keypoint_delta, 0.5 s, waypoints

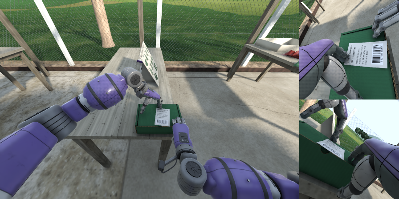R 122 449 257, 6 81 58, 8 -58 81, 73, tips 15 2 124, 21 91 126, 5 88 125, -12 92 121. L 11 410 362, -9 99 -12, -88 -13 -45, 96, tips 15 12 123, 21 -105 125, 4 -101 127, -12 -106 122. Base. Head 0 43. Camera 1291, 0 68 73, 100 0 0

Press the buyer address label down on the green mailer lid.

R520503503499503495500498503t500501500i500499499m499503500r500500500 L516505479491498511500501491t500500500i500499499m500495499 B500500500
